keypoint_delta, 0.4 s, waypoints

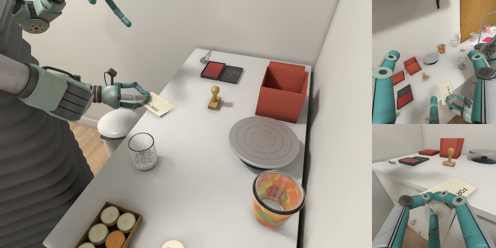R -159 528 702, 97 21 13, 1 49 -87, 2, tips 0 -9 145, 7 3 145, -9 5 145. L -195 217 745, 67 24 -70, -66 -23 -71, 142, tips 0 82 147, 71 -41 147, -71 -41 147. Camera 536, -2 69 73, 100 4 0

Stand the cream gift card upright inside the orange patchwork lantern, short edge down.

R557418441500520468493524484t500503498i495499498m506496497 L500500500500500500500500500
